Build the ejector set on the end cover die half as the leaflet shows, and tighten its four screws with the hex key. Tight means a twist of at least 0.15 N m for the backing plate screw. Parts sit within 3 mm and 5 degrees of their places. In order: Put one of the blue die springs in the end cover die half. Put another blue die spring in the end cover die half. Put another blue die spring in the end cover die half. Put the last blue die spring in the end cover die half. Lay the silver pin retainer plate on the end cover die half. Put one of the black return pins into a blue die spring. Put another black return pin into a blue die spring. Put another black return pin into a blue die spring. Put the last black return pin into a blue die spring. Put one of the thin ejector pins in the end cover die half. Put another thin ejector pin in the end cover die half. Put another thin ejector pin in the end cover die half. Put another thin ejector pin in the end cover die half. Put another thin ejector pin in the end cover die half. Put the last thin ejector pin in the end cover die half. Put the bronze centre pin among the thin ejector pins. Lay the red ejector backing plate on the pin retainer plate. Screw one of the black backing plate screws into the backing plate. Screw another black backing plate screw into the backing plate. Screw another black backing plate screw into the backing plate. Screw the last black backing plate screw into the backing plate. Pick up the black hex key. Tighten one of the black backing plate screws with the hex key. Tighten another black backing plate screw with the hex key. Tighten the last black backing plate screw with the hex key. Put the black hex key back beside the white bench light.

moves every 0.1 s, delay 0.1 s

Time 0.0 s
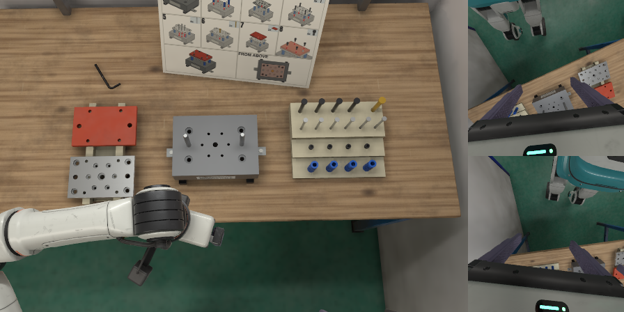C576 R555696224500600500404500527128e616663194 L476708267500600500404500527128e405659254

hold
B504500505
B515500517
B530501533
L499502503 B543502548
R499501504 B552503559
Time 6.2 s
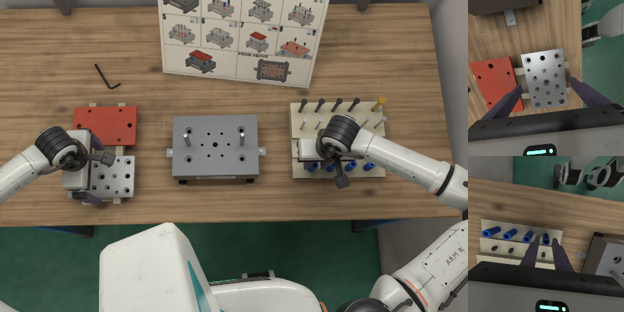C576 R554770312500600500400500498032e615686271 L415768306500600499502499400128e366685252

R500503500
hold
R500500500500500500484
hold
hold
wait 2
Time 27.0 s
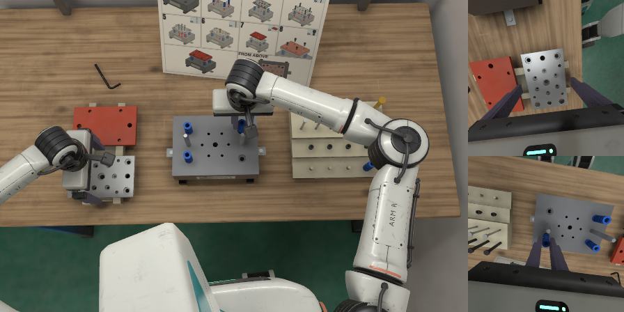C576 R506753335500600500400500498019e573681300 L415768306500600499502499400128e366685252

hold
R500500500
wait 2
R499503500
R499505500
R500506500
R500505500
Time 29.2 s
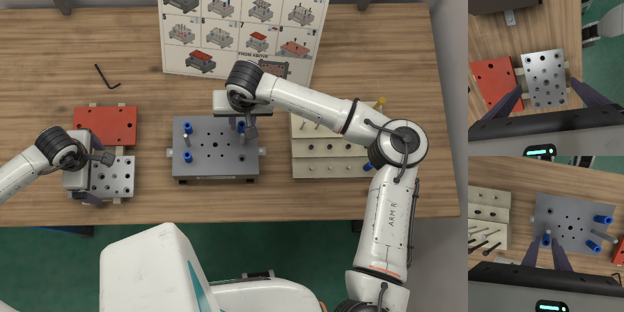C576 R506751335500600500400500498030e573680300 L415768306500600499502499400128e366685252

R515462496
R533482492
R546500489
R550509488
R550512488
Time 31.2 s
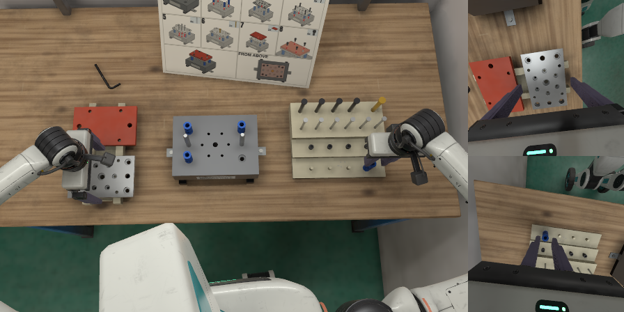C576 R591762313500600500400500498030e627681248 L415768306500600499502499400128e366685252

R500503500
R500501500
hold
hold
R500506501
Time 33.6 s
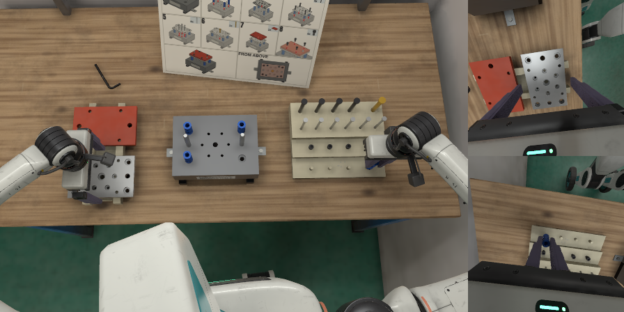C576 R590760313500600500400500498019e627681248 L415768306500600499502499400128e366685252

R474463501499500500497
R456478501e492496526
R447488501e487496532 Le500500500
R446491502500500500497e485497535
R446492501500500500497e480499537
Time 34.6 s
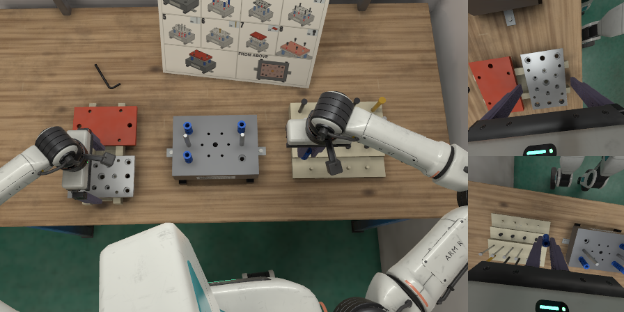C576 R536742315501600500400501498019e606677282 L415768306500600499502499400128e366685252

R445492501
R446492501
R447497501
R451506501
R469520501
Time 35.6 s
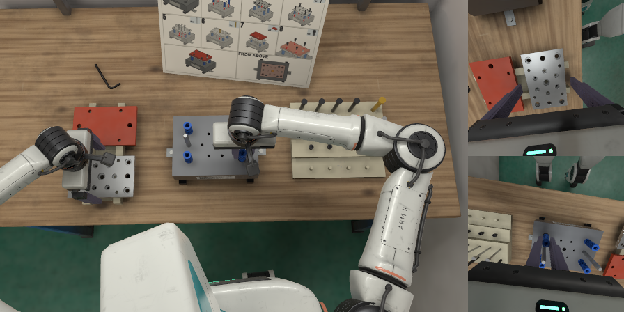C576 R507752316500600500400500498019e580682298 L415768306500600499502499400128e366685251

R501502500
hold
R500501500
hold
hold
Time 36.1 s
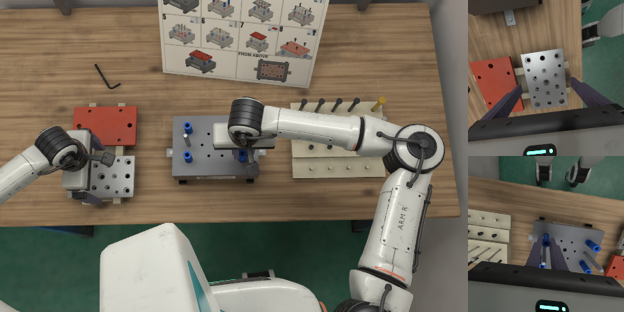C576 R507753316500600500400500498019e580682298 L415768306500600499502499400128e366685251

hold
R500502500
R500504500
R500506499
R500505500
R500503500
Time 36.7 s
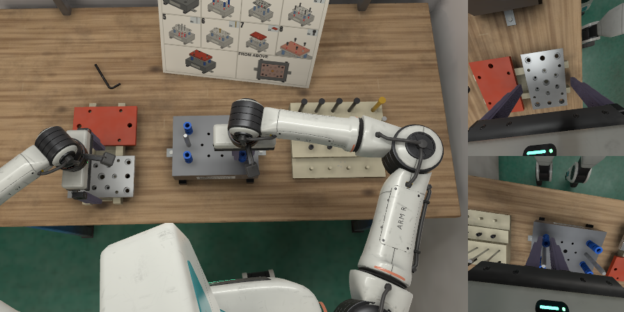C576 R507755316500600500400500498019e580683298 L415768306500600499502499400128e366685251

hold
hold
L500508500
L501515499
L501518499
R500500500500500500497 L501517499
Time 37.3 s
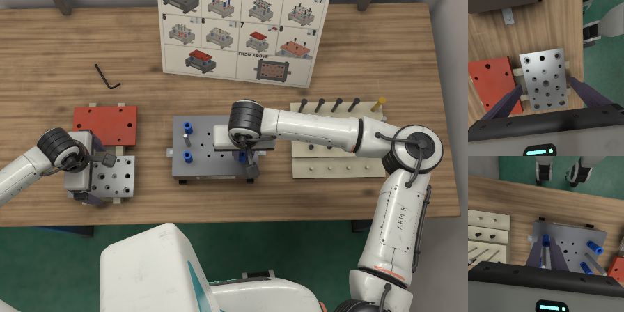C576 R507755315500600500400500498019e580683298 L415772306500600499502499400128e367687252

R500500500500500500497 L500511499
R500500500500500500497
R500500500500500500497
R500500500500500500511 L500499500501500500469
hold
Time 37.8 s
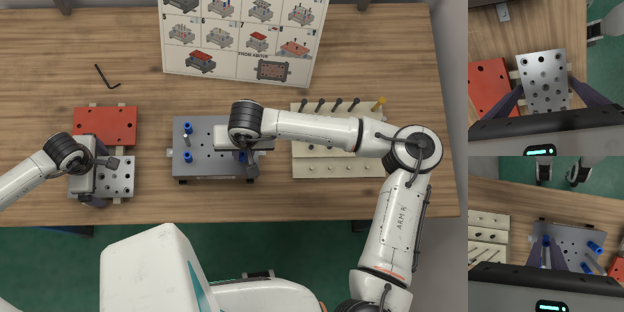C576 R507755315500600500400500498019e580683298 L415776306500600500502500400128e367689252

hold
hold
hold
L500500500
R500498500 L500498500
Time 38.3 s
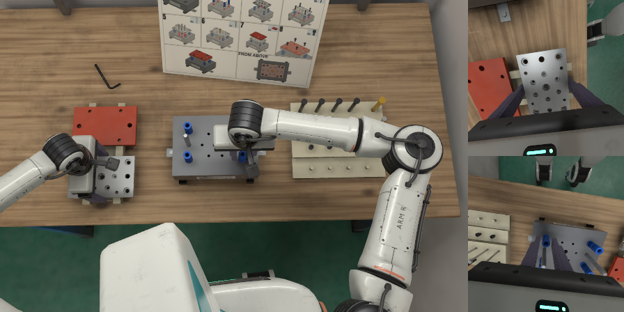C576 R507755316500600500400500498030e580683298 L415776306500600500502500400110e366689252

R500489500 L501489500
R500477500 L503477501
R502464500 L514462506
R506458503500500500497 L526449508
R518471515 L536450510e514483522
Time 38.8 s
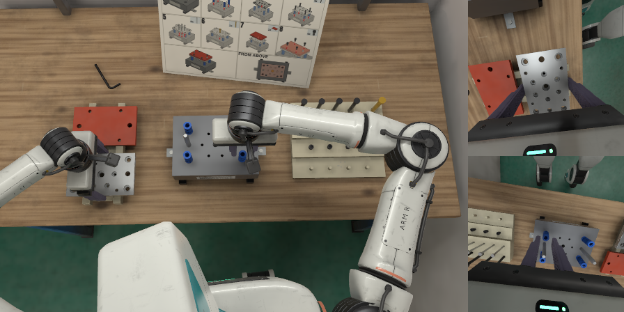C576 R507741316500600500400500498030e581677298 L420764307499600499502499400110e368685255

R531488527 L539457512e519484527
R538501533 L541462512500500499500e521483528
R539506534 L540462511e523483526
R538508533 L541462511
R538510532 L542466510
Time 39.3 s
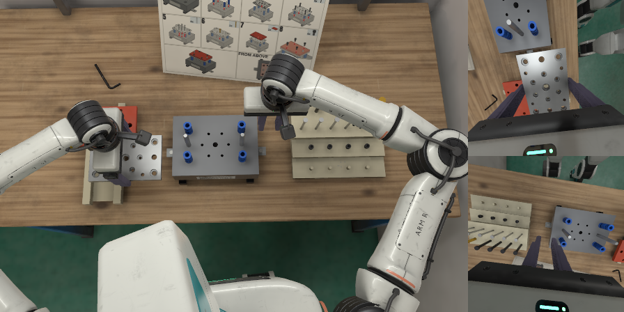C576 R526740333500600499400500498027e590676293 L442745312500600499502499400110e380677269

R538511533 L545473512
R537511533 L548481513
R533512529 L550488512
R527513523 L551491512
R516513513 L551493513
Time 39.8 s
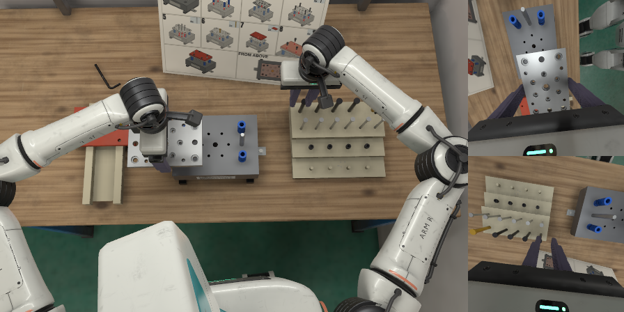C576 R545747349500600499400500498027e593680292 L468738319500600499502499400110e402673283

R506511505 L550493513
R502508501 L545496511
R500504500 L537499509
L522503506
L509505503
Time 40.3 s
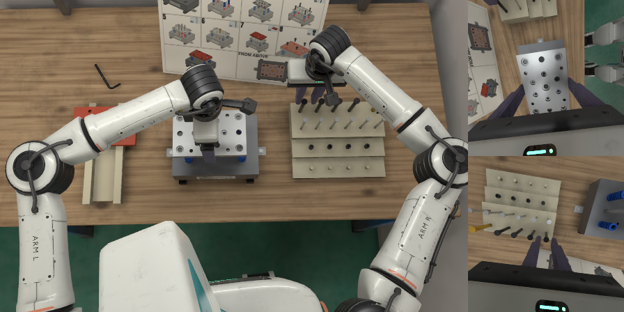C576 R547751351500600500400500498027e593681292 L490740325500600499502499400110e423674289

L501504500
R500499499 L500500499
hold
L500495500
hold
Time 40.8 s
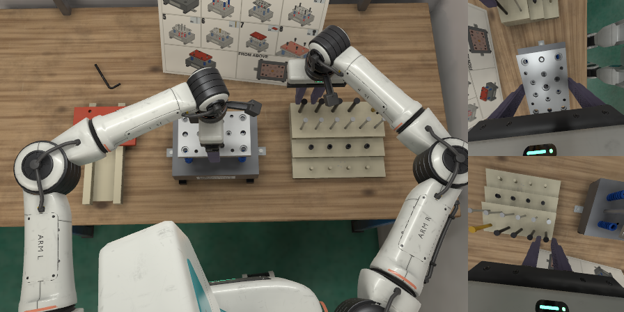C576 R547751351500600500400500498027e593681292 L490742325500600500502500400110e424675289

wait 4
R500499498 L500494498
hold
hold
hold
L499497500
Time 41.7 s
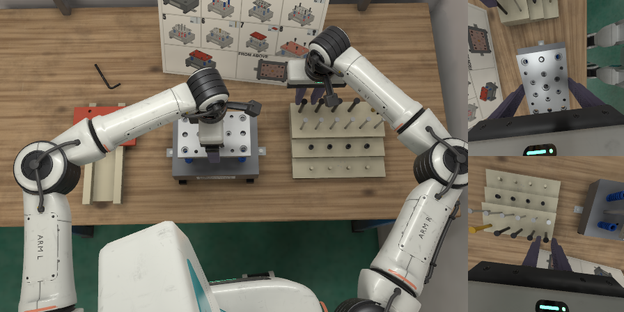C576 R547751350500600500400500498027e593681291 L490742324500600500502500400110e423675289

L499501500501500501500
L499504499
L501505498
L500508499
L500510498
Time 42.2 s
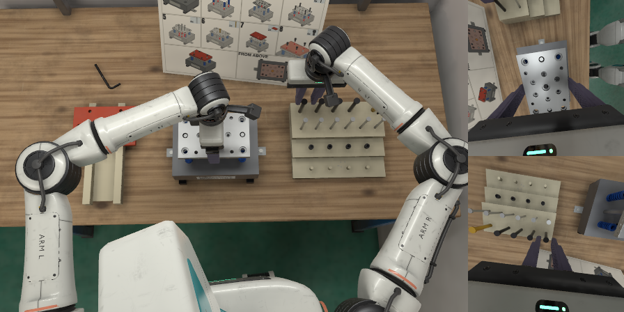C576 R547751351500600500400500498027e593681291 L490747325499600501502501400110e424677289

L500509498
L500506498
L500502498
L500499498
hold
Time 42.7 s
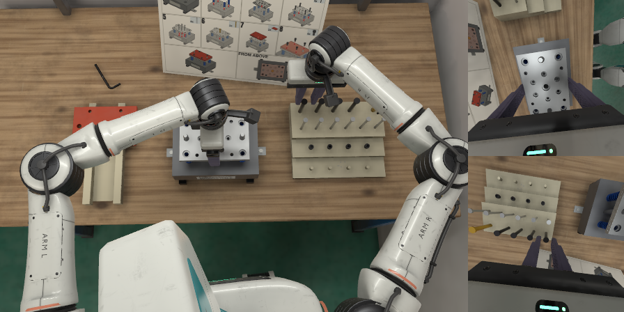C576 R547751351500600500400500498027e593681291 L490752325499600501502501400110e424680289

hold
R500507500
R500514500500500500485 L500500498500500500518
R500510499
R500503499
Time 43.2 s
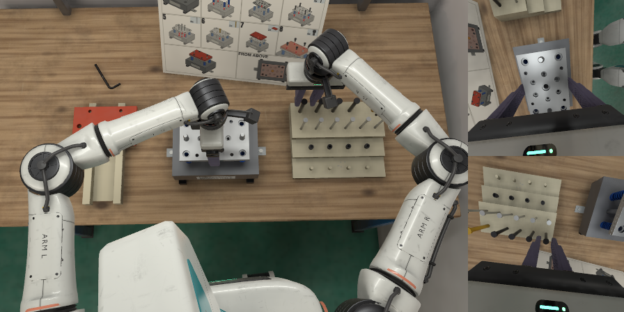C576 R547755351500600500400500498021e593683292 L490752325500600501502501400110e424680289

hold
R500500500
hold
R500498500500500500496 L500500500
R500488500 L500490500
R500474500 L498477500
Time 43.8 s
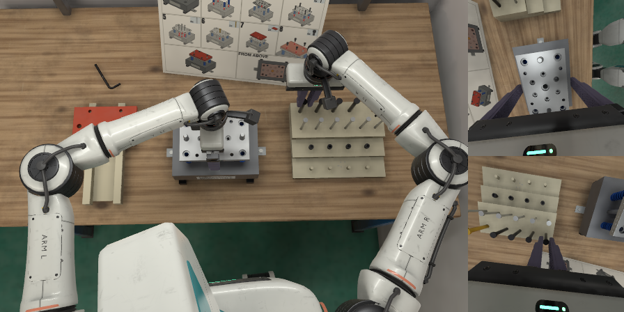C576 R547754350500600500400500498015e593682292 L490751324500600501502501400128e423679289

R500458500 L490466502
R497449500 L480465504
R485452497 L465477507
R470461493 L453493509
R457473490e477484510 L448502511
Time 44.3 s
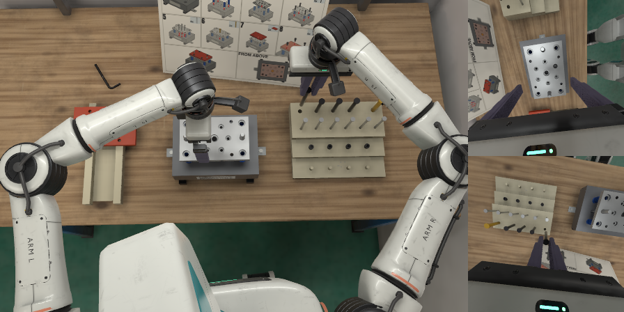C576 R542732350500600500400500498015e590673293 L479737327500600501502501400128e412673287

R450482488e472486511 L447504511e466500489
R448486487 L448505511
R447486487 L449507511
R447488487 L450516510
R447491488 L452522510
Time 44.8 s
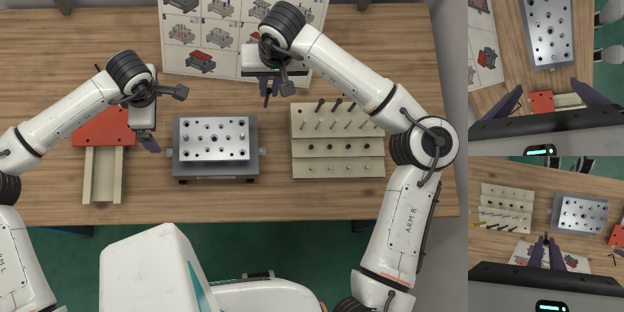C576 R512721342500600500400500498015e572667300 L448741334500600500502500400128e395675280

R446493488 L455527510
R446493487 L456529509
R446494487 L456530509500500500500
R447495488 L457529509
R454502489 L462529508
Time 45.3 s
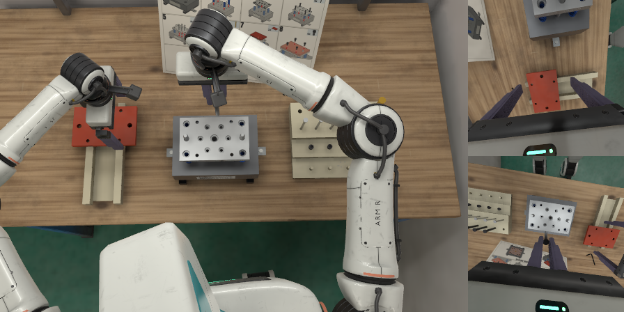C576 R486718336501600499400501498015e548664302 L426755338500600500502500400128e386683274

R464509491 L468527506
R480512495 L481522504
R492511499 L492515502
R499508500 L499509501
R501504500 L500505500
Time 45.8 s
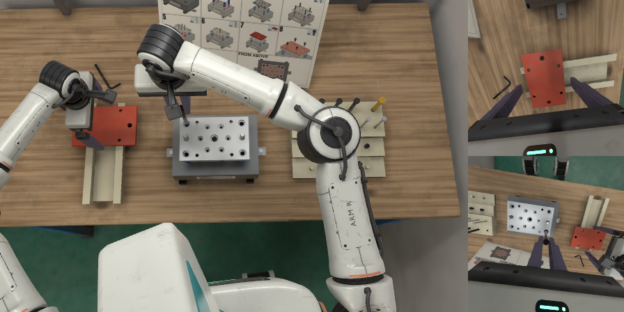C576 R472723334500600500400500498015e539666301 L414767341500600500502500400128e385688273

R501502500
R500501500
hold
hold
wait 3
R500500501 L500500501
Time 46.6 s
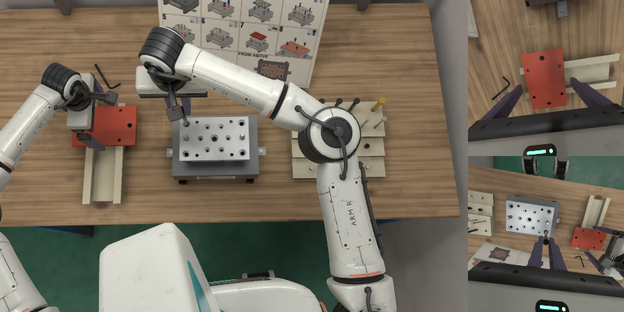C576 R472724333500600500400500498015e539667301 L414768341500600500502500400128e385688273

hold
hold
hold
R500503500
R500506500
R500509500
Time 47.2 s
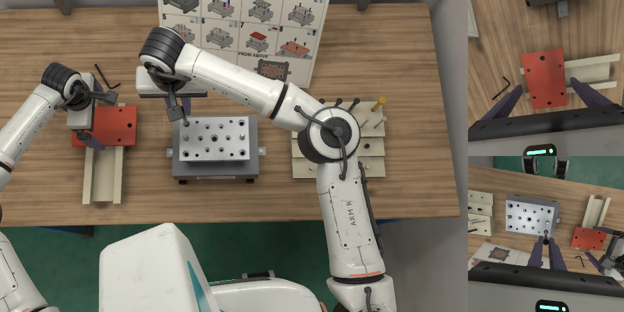C576 R472725334500600500400500498015e539667301 L414768341500600500502500400128e385688273

R500511500
R500515500
R500519500
R500521500
R500521500
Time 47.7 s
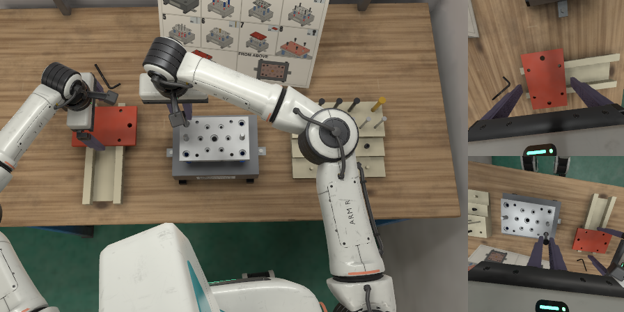C576 R472734334500600500400500498015e540672302 L414768341500600500502500400128e385688273

R500518500
R500514500
R500513500
R500515500
R500517500
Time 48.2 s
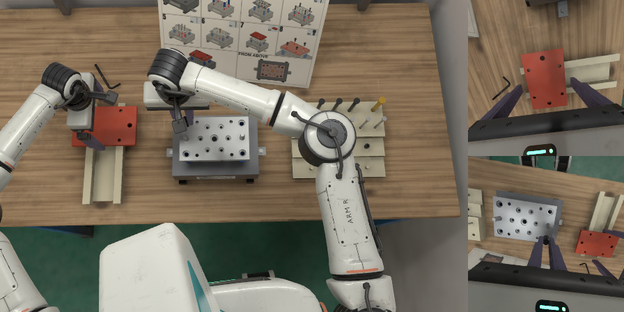C576 R472743334500600500400500498015e541677302 L414768341500600500502500400128e385688273

R500517500
R500511500
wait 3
R500500500500500500514
R500500500500500500508
hold
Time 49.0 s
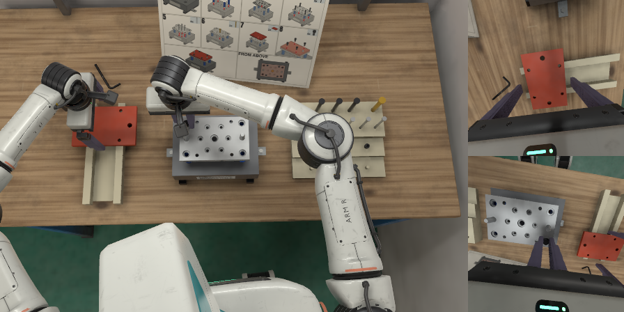C576 R472748334500600500400500498015e541679302 L414768341500600500502500400128e385688273

hold
hold
hold
R500493500
R500483500
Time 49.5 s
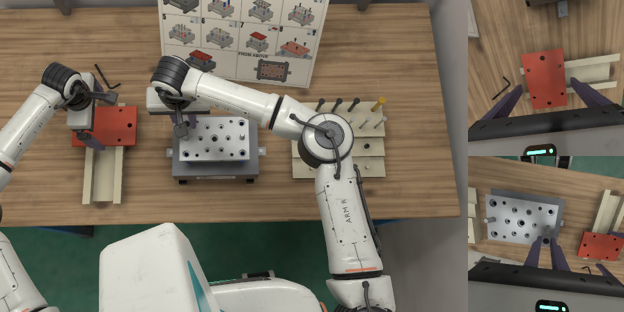C576 R472747334500600500400500498023e541678302 L414768341500600500502500400128e385688273

R509477502500500500504
R525479505
R539487509
R548497510
R551504510
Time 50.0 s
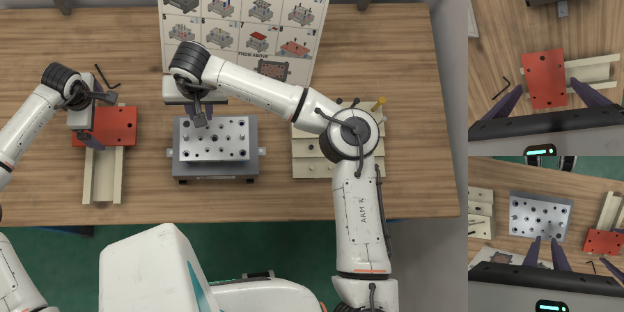C576 R487739337500600500400500498027e555674303 L414768341500600500502500400128e385688273

R551506511
R551505511
R552505510
R552505510
R551506511
